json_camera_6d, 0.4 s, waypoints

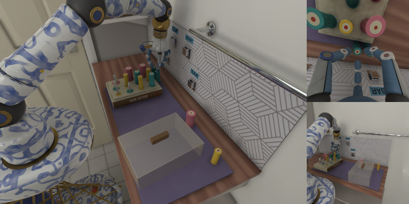R 19 -177 843, -6 72 69, -10 -69 72, 35, tips 0 -26 146, 22 13 147, -22 13 147. Base. Camera 523, -3 -75 -66
{"arm": {"position": [0.019, -0.177, 0.843], "rotation": [-0.993, 0.023, -0.115, -0.099, -0.690, 0.717], "gripper": 0.035, "thumb": [0.000, -0.026, 0.146], "index": [0.022, 0.013, 0.147], "middle": [-0.022, 0.013, 0.147]}, "base": [0.000, 0.000, 0.000]}

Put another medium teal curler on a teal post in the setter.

{"arm": {"position": [0.022, -0.155, 0.863], "rotation": [-0.993, 0.023, -0.115, -0.099, -0.690, 0.717], "gripper": 0.032, "thumb": [0.000, -0.024, 0.146], "index": [0.019, 0.011, 0.147], "middle": [-0.019, 0.011, 0.147]}, "base": [0.000, 0.000, 0.000]}
